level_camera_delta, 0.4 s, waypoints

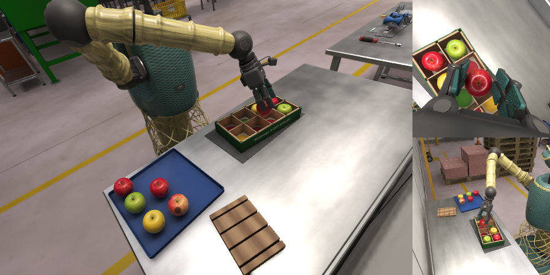R 171 452 674, 42 90 -13, -28 -1 -96, 56. Camera 599, -9 67 74, 99 14 0

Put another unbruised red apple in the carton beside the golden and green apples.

R536523523501492499498
